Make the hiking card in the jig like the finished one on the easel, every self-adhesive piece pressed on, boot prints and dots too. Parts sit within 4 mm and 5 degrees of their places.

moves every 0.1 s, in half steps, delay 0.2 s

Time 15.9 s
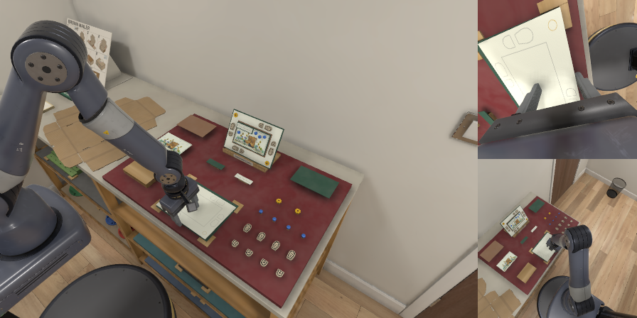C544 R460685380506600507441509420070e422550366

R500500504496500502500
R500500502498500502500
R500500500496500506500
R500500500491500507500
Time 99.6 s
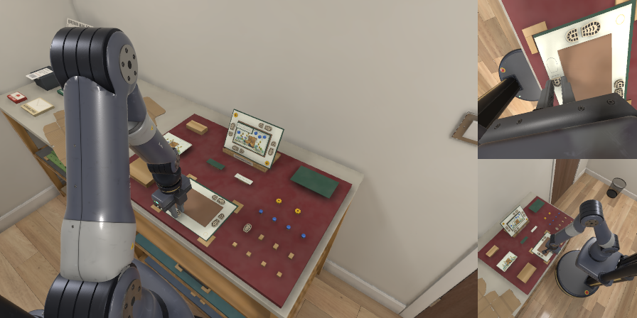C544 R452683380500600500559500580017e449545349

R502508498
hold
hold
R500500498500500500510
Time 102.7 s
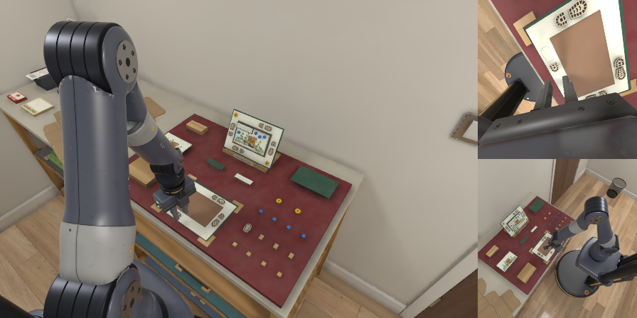C544 R458679376500600500576500565026e452542344

R616496478500590500500
R616498478500590498500
R612500480500588498500
R600504481498580500500
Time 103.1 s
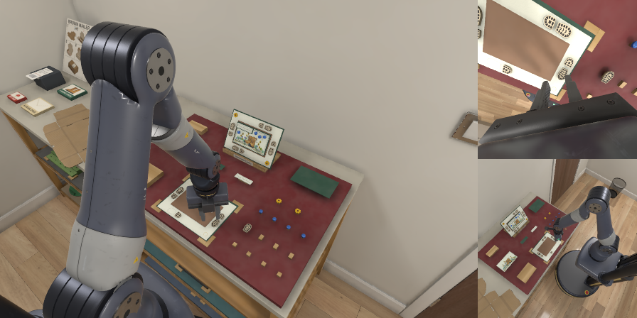C544 R482677371499600500600501504032e467542340

R581510484498564500500
R551514490500540498500
R520514495500518498500
R504508498
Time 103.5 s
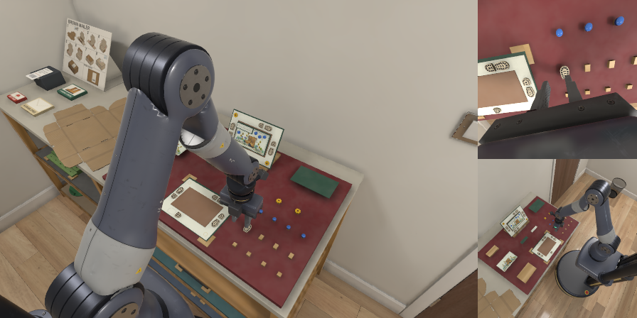C544 R504679367499600500585501447032e479545337

hold
hold
hold
hold
hold
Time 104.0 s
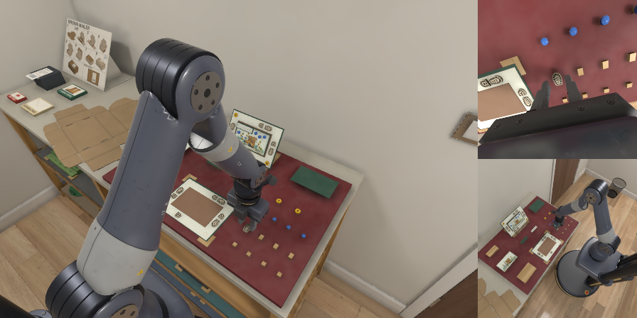C544 R507681367500600500580500440032e482547338

hold
R500508498
R500516498
R502514498
R500510498
R500508500
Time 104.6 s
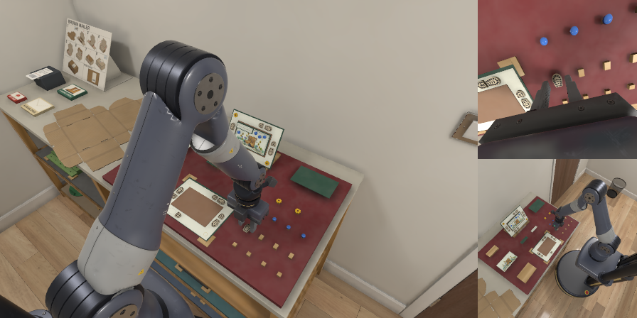C544 R507683367500600500580500440032e482548339

hold
R500502498
R498500498502498500483
hold
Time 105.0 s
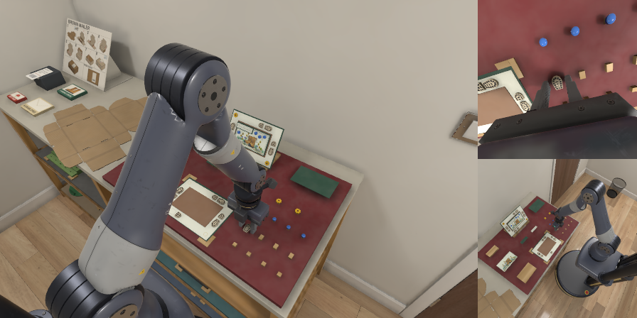C544 R507684367500600500580500440032e483549340

R500498498
hold
hold
R500500498500500500495
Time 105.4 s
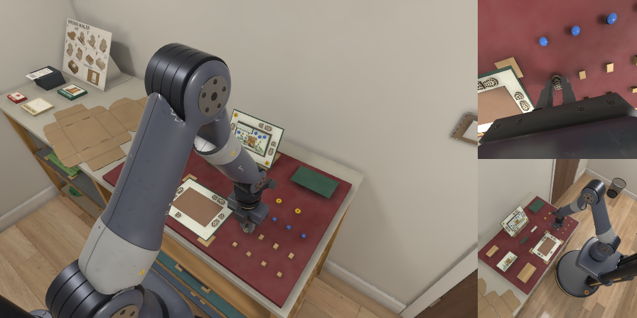C544 R507684367500600501581500441018e483549339

hold
R500498500
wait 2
R498488498
R492478499500496500500
R467476508500476500500
R435478517500452500500
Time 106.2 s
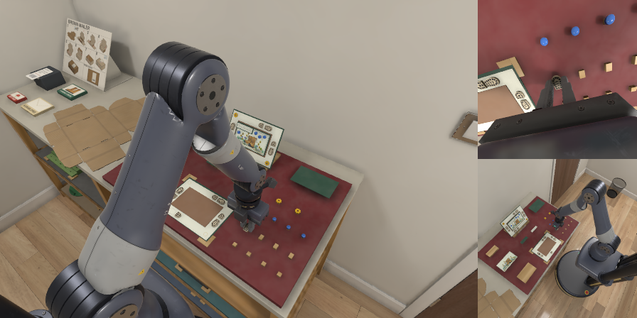C544 R507683367500600501581500441018e483548339

R404484527500430498500
R385490532500416500500
R377494533500410502500
R379496534500410502500
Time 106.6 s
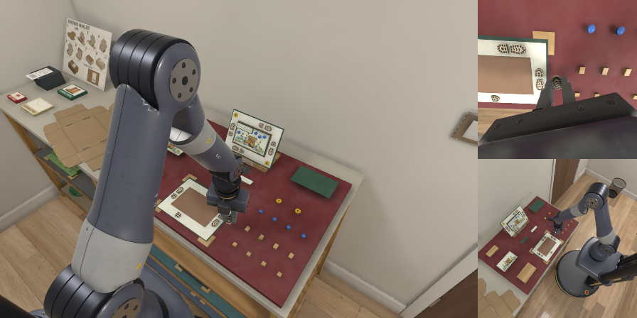C544 R490679372501600500598499480018e473544340

R375498535500408500500
R377500535500410500500
R390506530500418502500
R408512526500430502500
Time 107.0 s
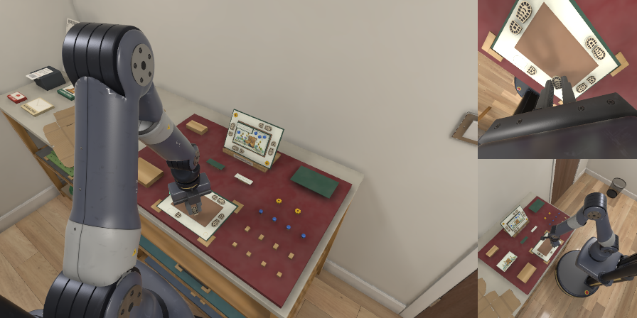C544 R463678380501600500588499548018e457543345

R445516516500458502500
R477520506502482502500
R496514502502496502500
hold
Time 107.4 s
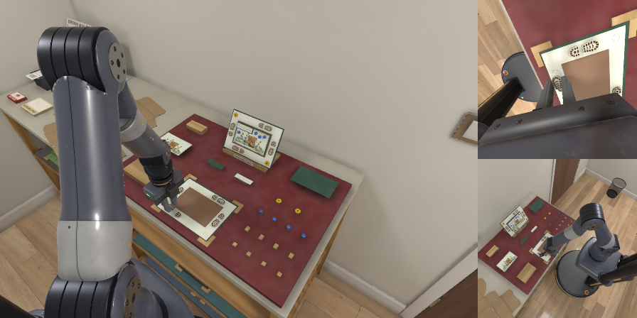C544 R446681385501600500560500580018e445545349

hold
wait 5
R500504498
R500508500
R500510500
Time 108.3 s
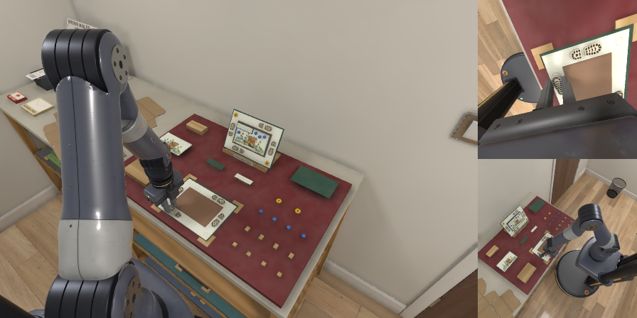C544 R446682385500600500560500580018e445546351

R502508498
R502506498
R500504498
hold
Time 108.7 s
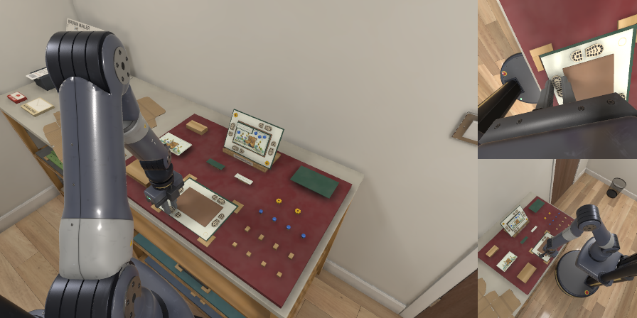C544 R446685385500600500560500580018e445548352

R500500498500500500510
R502498498500500500505
hold
hold
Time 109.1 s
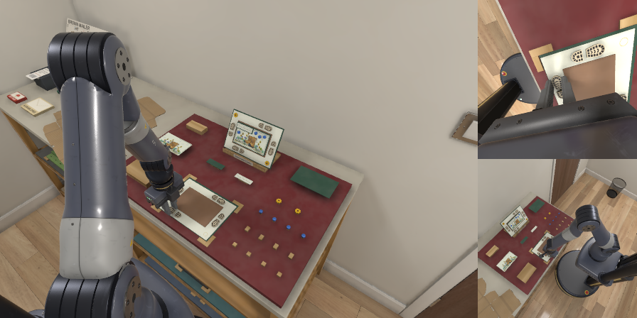C544 R446685385500600500560500580018e445548353

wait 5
R502498496
hold
hold
R500500498
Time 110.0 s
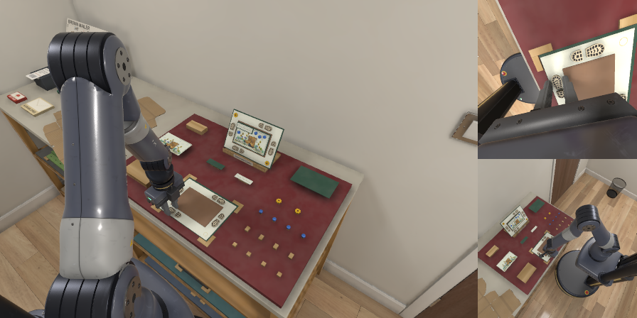C544 R446685385500600500560500580023e445548353

hold
R500494498
R500488498
R497488492
R493492487
R489496485
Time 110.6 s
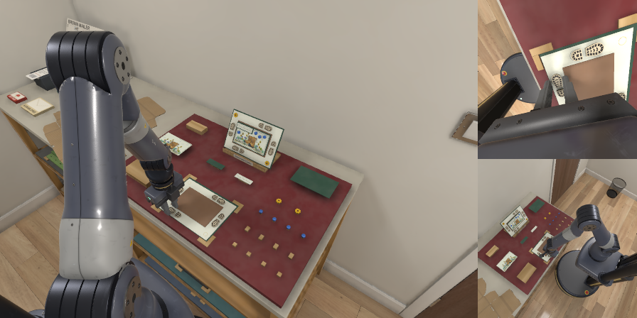C544 R446684385500600500560500580023e445547352

R491502485
R495506490
R498508496
R500508498
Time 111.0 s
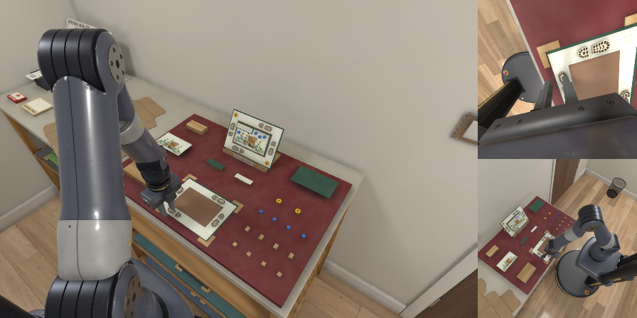C544 R444683382500600500560500580023e443546351

R502508498
hold
hold
hold
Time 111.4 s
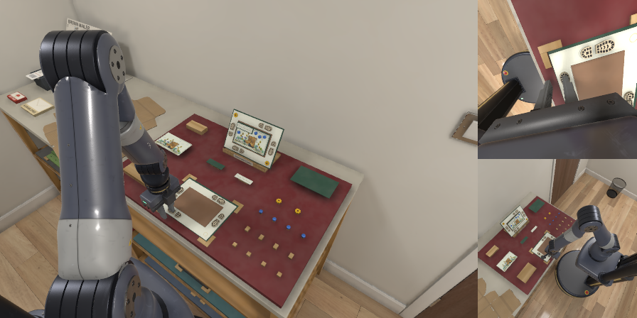C544 R443685382500600500560500580023e443547352

R500494498
R502482498
R506476498
R514476497500506500500
R546480499500520500500
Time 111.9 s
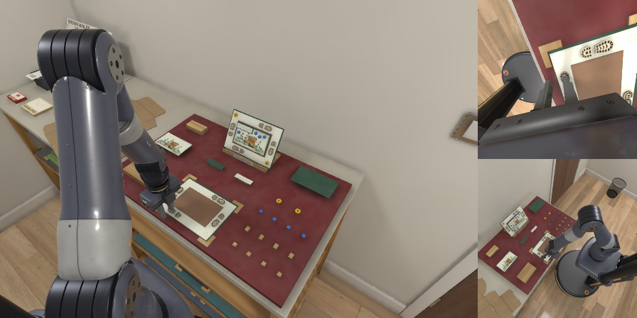C544 R443683382500600500560500580023e443546350

R580484500500534500507
R606490499500546500500
R618494498500552500500
R622496499500554500500
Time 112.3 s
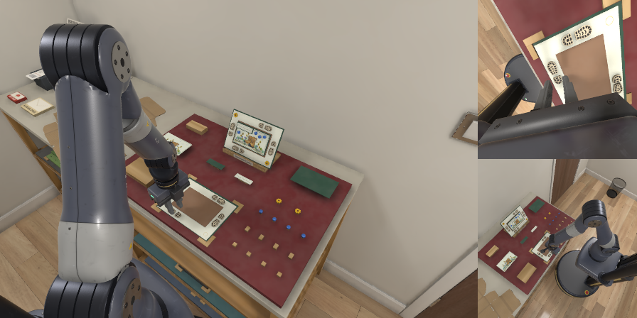C544 R453679382500600500571500571026e449543347

R624496499500554500500
R620496498500552498500
R622496499500554498500
R620498498500552498500
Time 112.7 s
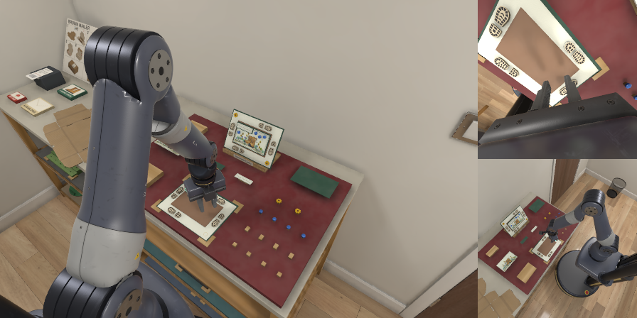C544 R480678382499600500593501538030e465545345

R622498499500552498500
R620498500500552498500
R622500501500552500500
R620500500500552500500
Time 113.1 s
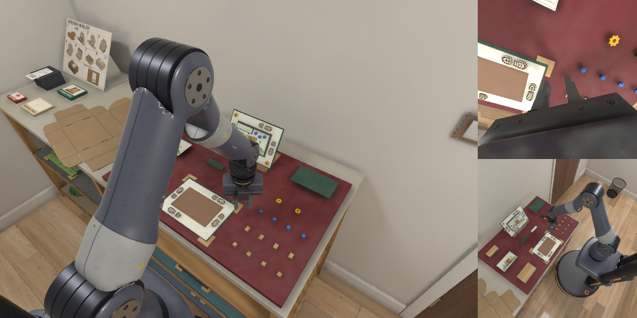C544 R507677382500600500600500497030e479549343

R618500500500550498500
R608504500500546498500
R592508498500540498500
R556512498500526498500
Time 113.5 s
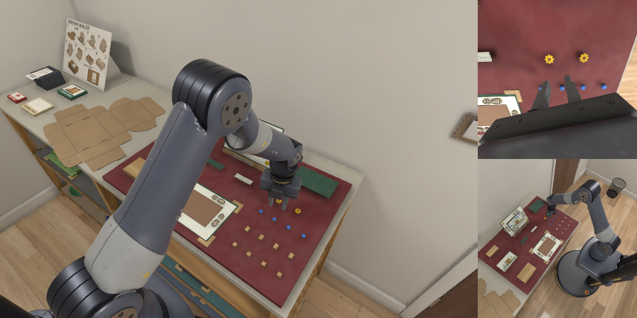C544 R534677382500600500591500458030e493557341

R522512500500510500500
R504508500
R500502500
hold
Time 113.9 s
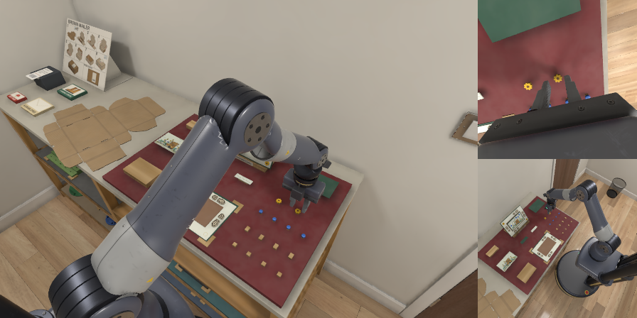C544 R548680382500600500580500441030e500564341

hold
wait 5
R496498498
hold
hold
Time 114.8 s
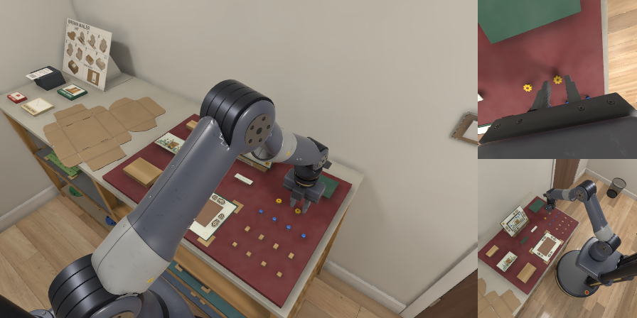C544 R548681382500600500581500441030e500564342

hold
R498506498
R498514498500502498500
R498516498
R500510498
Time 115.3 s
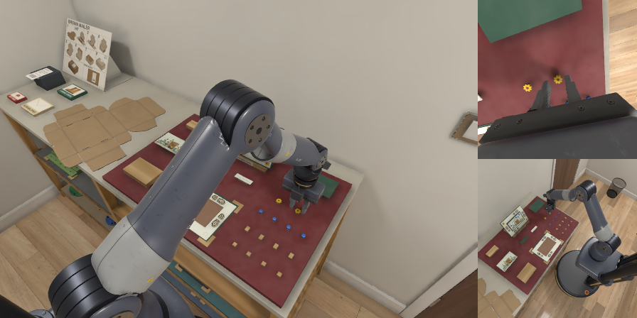C544 R547682382500600500580500441030e500565342

R500506498
R500504498
hold
hold
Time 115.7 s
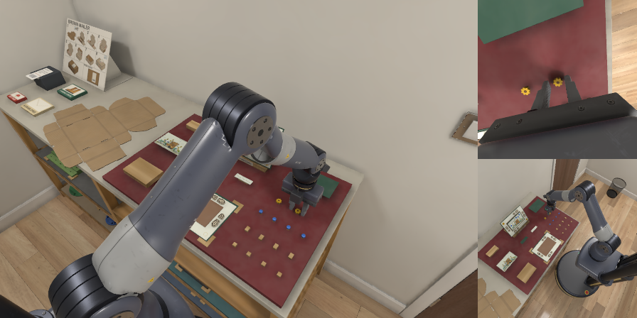C544 R547684382501600500580499440030e501566343

R498498498500500500483
hold
hold
hold
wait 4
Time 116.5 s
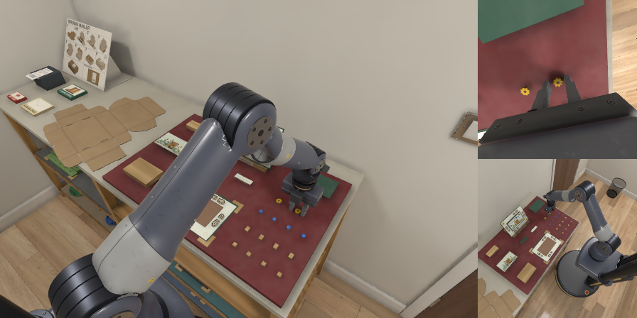C544 R547684382501600500580499440025e501566343

hold
R500498498502500500496
hold
R498498498500500500500
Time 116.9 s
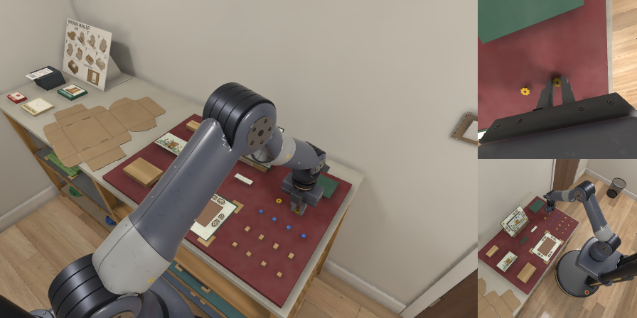C544 R547684382501600500580499440017e501566343

hold
hold
R500488500
R496480500
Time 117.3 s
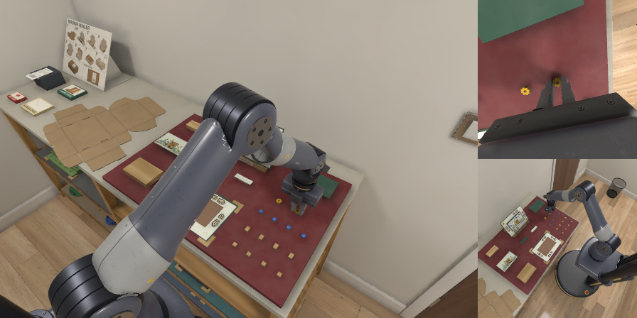C544 R547684382500600500580500440016e501566342

R474476506
R447476516
R418482528
R397492537
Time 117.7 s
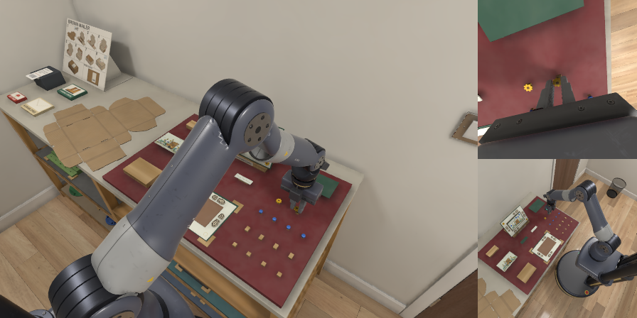C544 R545681383500600500580500440016e499563342

R389498540
R387498540
R387498538
R389496538
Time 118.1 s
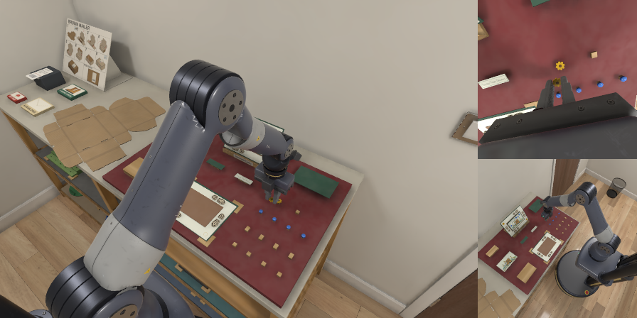C544 R524679391501600500580499440016e487557347

R387496538
R387496538
R387498540
R389498538
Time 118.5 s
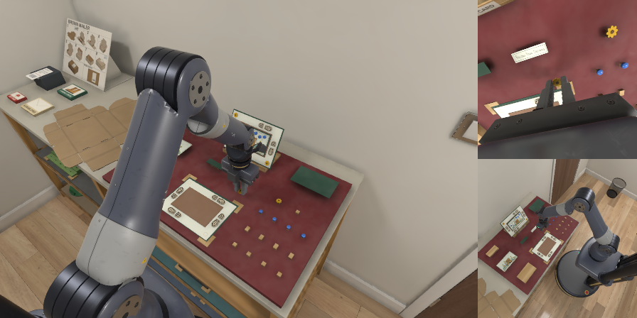C544 R499679400501600500580499440016e474554352

R387498540
R389498538
R403504533
R420510528
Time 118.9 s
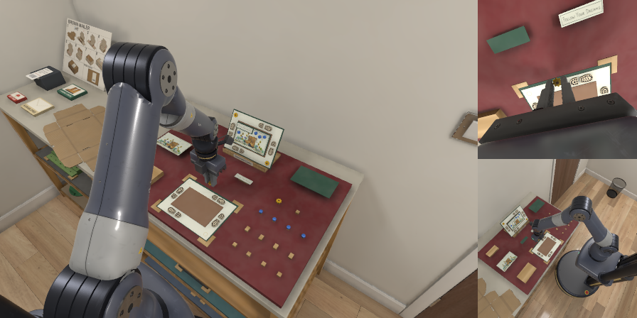C544 R474678409501600500580499440016e460554357

R455516515
R484518505
hold
hold
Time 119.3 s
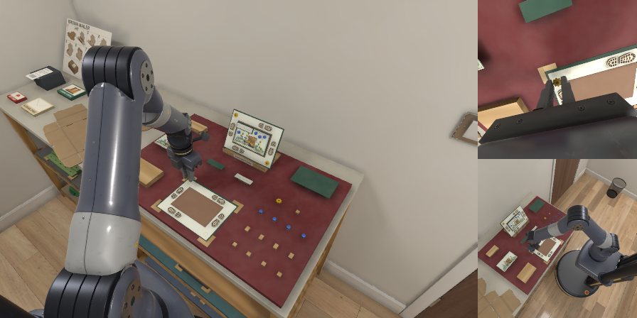C544 R456681415501600500580499440016e450557361

hold
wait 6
R502500496
hold
hold
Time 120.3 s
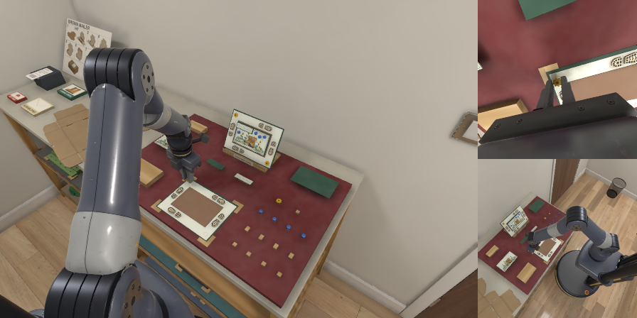C544 R456682415501600500580500440016e450558362

R502498498
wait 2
R500504498
R498510496500498502500
R498512496
R500510498
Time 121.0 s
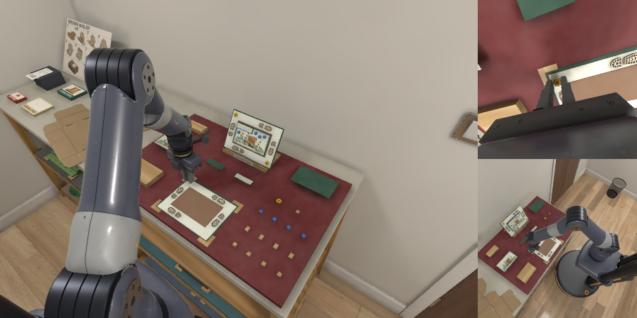C544 R456683415501600500580500440016e450558362

R502506498
R502502498
R500500498
R500498498500500500510
